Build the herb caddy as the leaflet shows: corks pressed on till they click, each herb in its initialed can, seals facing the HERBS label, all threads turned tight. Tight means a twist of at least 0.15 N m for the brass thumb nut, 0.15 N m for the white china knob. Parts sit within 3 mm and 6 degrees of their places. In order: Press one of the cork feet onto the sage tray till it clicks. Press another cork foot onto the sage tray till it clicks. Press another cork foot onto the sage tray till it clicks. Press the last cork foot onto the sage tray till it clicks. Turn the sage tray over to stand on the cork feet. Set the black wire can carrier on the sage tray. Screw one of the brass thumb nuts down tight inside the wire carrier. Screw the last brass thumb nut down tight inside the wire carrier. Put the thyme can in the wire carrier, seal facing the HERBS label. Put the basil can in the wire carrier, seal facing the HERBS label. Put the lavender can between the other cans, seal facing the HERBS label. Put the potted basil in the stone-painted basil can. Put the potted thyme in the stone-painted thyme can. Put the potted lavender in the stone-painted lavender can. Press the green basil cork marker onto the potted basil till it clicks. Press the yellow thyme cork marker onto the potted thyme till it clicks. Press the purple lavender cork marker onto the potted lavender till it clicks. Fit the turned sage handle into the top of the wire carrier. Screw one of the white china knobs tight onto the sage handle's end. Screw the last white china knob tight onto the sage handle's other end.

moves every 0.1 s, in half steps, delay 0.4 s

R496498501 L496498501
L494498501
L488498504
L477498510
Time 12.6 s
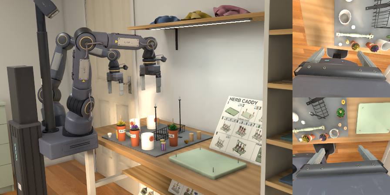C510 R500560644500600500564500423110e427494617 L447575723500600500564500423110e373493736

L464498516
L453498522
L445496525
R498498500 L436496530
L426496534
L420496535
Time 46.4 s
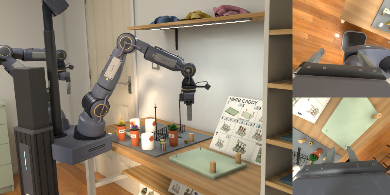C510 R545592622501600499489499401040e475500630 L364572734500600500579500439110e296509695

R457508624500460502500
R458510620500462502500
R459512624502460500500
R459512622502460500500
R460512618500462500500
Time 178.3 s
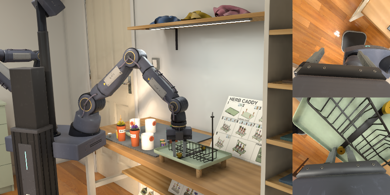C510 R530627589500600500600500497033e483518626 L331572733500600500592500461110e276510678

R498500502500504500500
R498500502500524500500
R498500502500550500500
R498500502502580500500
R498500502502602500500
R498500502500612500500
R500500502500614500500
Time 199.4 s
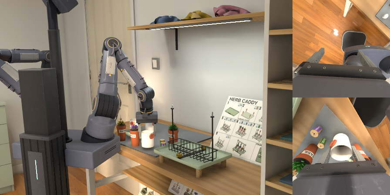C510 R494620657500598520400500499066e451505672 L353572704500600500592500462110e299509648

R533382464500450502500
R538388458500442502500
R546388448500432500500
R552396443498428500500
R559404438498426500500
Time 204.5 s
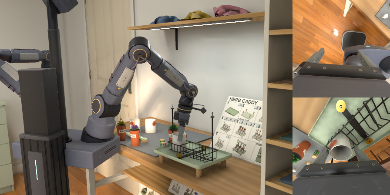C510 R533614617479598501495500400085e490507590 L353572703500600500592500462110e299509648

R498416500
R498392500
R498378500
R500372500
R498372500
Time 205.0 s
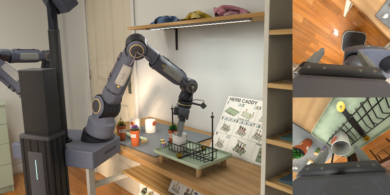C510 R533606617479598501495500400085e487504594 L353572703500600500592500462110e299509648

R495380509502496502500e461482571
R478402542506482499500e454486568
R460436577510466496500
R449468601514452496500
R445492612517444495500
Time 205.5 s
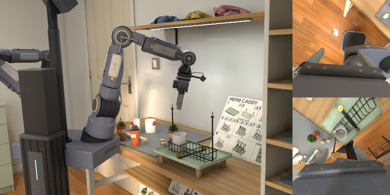C510 R533573618480598501495500400085e471492615 L353572703500600500592500462110e299509648

R446508616517438493500e446494515
R446516616519434491500e453496497
R446522616518434489500e464496488
R445524614518434489500
R447526612517436489500
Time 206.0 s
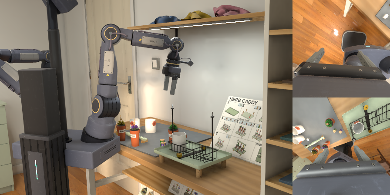C510 R521562641483598505534511407085e456489632 L353572704500600500592500462110e299509648

R449530609516438487500
R449534609514440488500
R449536609514442488500
R452538607512448488500
R452542607510454488500e500508561
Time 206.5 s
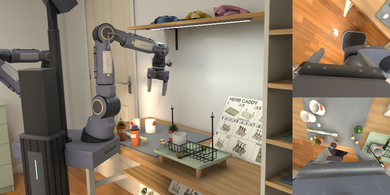C510 R506568673488599511583516447085e448488629 L353572704500600500592500462110e299509648

R451546611510458488500e483514582
R449548609510462488500
R452552605509468491500
R454558603507474493500
R455564598505482495500
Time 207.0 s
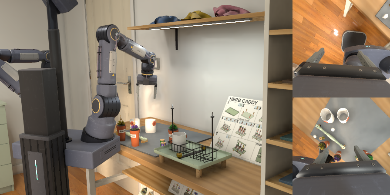C510 R492579702492598516600509495085e452489635 L353572703500600500592500462110e299509648

R456570594503488495500
R464578579504492497500e481550586
R473582561
R486574537
R496556513
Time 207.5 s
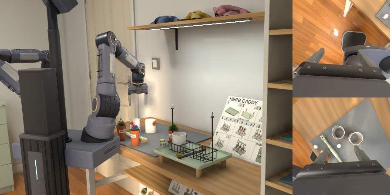C510 R478596730495598519598501521085e447497659 L353572704500600500592500462110e299509648

R502530502
hold
hold
hold
hold
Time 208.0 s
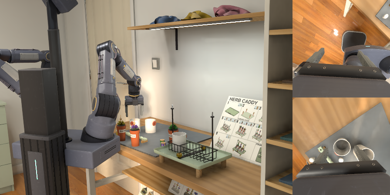C510 R472614742495598520597500523085e444508676 L353572704500600500592500462110e299509648

hold
hold
R502498498
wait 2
R502520498
R504540497
R504546497
R500538498500498500500
R499524496
hold
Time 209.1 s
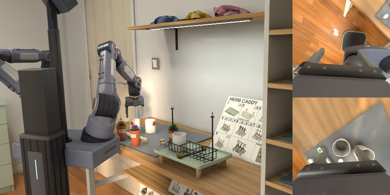C510 R473616742495598520597500523085e445509678 L353572704500600500592500462110e299509648

hold
hold
R500498500500500500494
hold
hold
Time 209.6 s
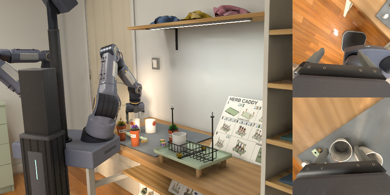C510 R473625742495598520597500524085e447513682 L353572704500600500592500462110e299509648

hold
hold
R502500498500500500494
hold
R500498498500500500494
R500498498
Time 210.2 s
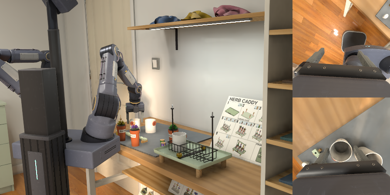C510 R473625742495598520597500524079e447513682 L353572704500600500592500462110e299509648

R500498498502500500494
hold
R502500498500500500494
R502484498e491496495
R501458496500502500500e485484482
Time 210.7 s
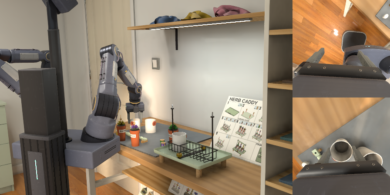C510 R473625742495598520597500524067e447513682 L353572704500600500592500462110e299509648

R504428487500506500500e484466464
R516404471500514500500e485452446
R529396451500526500500e485448431
R540400431500538500500e482450422
R548410418500548500500e481454420
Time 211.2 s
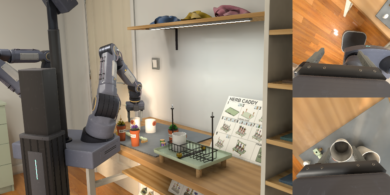C510 R473621742495598520597500523066e446511680 L353572704500600500592500462110e299509648

R552418409500556500500e478460423
R557426402498562500500e475470429
R559432398498568500500e468480438
R560436391498574500500e462488449
R560444391498576500500e458496466
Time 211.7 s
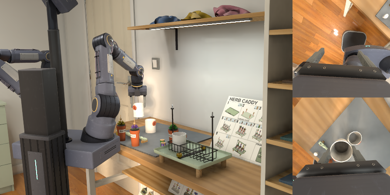C510 R482595728501598521600500495066e441498660 L353572704500600500592500462110e299509648

R560450393498578498500e457504487
R560452393498580498500e459510507
R558454394500580500500e467512523
R560458393500580500500e481514535
R558462396498580498500e499516543
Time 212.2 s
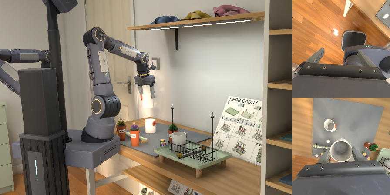C510 R497577700513598516577501436066e433492644 L353572704500600500592500462110e299509648

R558462394498580498500e513516546
R556464394498580500500
R556466394498578500500
R556470392498578498500
R557472390500578498500
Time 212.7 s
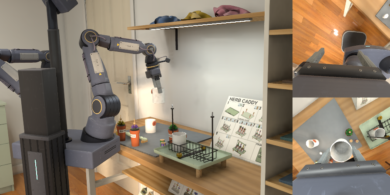C510 R513565672520598503514501401066e427495649 L353572704500600500592500462110e299509648

R557472388500578500500
R558474383500578500500
R558476383500576500500
R558480383498572498500
R558484383498570498500
